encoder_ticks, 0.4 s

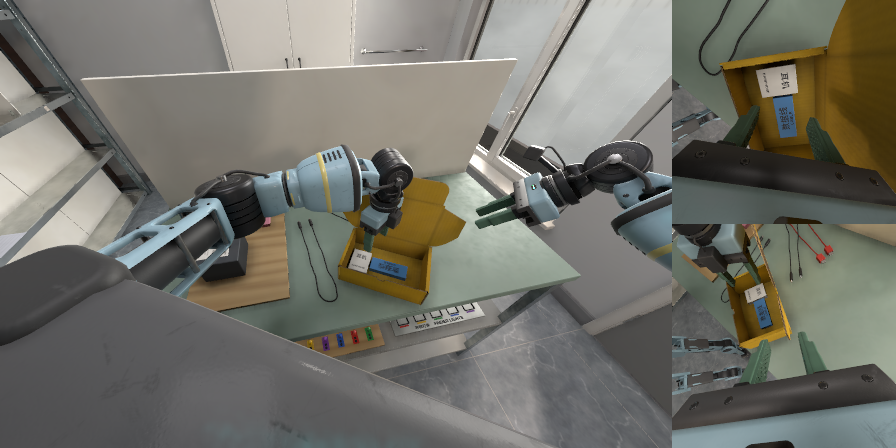R joints 86 37 -64 72 -75 78 -51, 581 -170 1067, 4 64 -77, 99 -14 -6, 39. L joints 87 14 -77 75 -106 96 128, 520 55 970, -1 1 -100, 93 -37 -1, 66. Torso joints 499. Base. Camera 115 27 1425, 66 23 -71, 33 -94 0
3027,2467,1324,2864,1196,2939,1472,39,3037,2204,1169,2906,839,3136,3502,66,499,0,0,2048

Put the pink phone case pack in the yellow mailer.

3027,2467,1324,2864,1196,2939,1472,39,3036,2305,1162,2960,858,3122,3257,71,499,0,0,2048
